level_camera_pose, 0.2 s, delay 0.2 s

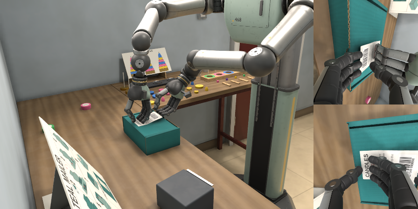R -102 469 1033, -12 99 -7, 87 14 47, 13, tips 0 -16 145, 23 15 147, 0 15 147, -23 16 147. L -10 454 1085, -67 64 -37, -57 -76 -30, 15, tips 0 17 145, 23 -16 146, 0 -16 146, -23 -16 146. Base. Camera 566, -2 37 93, 100 5 0
R475617508488599493587514547013t500500500i500500500m500500500r500500500 L498613521433564463443424470015t500500500i500500500m500500500r500500500 B500500500

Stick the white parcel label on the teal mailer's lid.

R475620509488599493587514547017i500504502m500504502r500505502 L500614522433565463443424470015t500501500i500501500m500499500
